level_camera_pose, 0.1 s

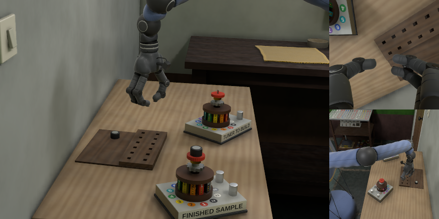R -28 592 1735, 4 100 1, -69 3 -72, 34, tips 0 -29 159, 15 28 160, -15 28 160. Base. Camera 718, 1 33 94, 100 -4 0
R493648684504600501431503428034t500500500i500500500m500500500 B500500500

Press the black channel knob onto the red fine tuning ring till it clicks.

R479654680501600501423501436034
